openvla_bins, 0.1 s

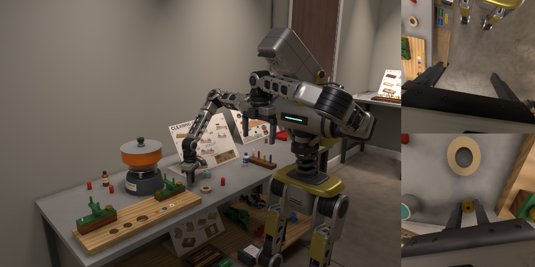R -49 252 1638, 3 95 32, -41 30 -86, 28. L 211 13 1165, 3 95 31, 66 22 -72, 110. Base. Camera 773, -3 -95 -31

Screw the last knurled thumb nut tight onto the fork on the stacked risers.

123 117 119 128 122 125 42 128 128 128 128 128 128 255 128 128 128
